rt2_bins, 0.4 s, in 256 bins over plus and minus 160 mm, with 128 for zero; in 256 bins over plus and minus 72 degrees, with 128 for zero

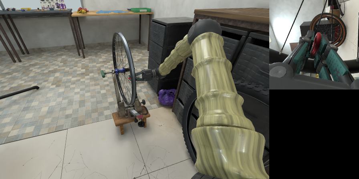R 796 -460 574, 27 96 -2, -34 8 -94, 12. Base. Head -33 36. Camera 124 -49 1040, 68 -44 -59, -54 -84 0

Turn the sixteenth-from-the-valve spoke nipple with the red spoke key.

0 126 128 129 128 128 128 241 128 128 128 128 128
